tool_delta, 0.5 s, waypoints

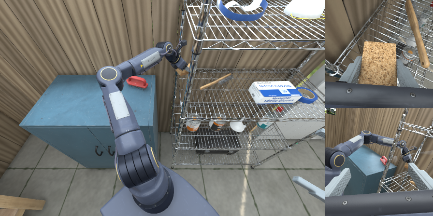R 315 282 94, -74 7 67, 62 -33 72, 110. L 155 496 714, 66 69 29, 40 0 -92, 61. Camera 647, 0 78 62, 100 0 0

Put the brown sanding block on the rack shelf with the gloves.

R500500500500500500500 L524522565499501503490
